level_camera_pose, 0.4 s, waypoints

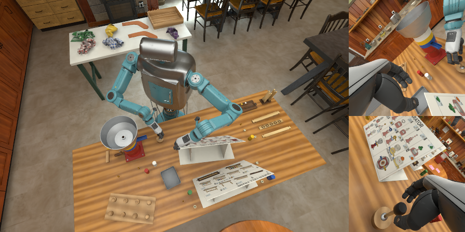R -136 1100 475, 0 100 0, 66 0 -75, 42, tips 15 18 124, 24 75 125, 6 75 125. L 32 897 309, -1 100 0, 94 1 33, 34, tips 15 -22 124, 24 -71 126, 7 -71 125. Base. Camera 1233, -1 87 49, 100 2 0
R466775369500600500566500425042t500500500i500500500m500500500 L508724327499600500594501533034t500500500i500500500m500500500 B500500500

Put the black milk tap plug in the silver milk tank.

R466777369500600500566500425036t500505500i500495500m500495500 Lt500501500i500499500
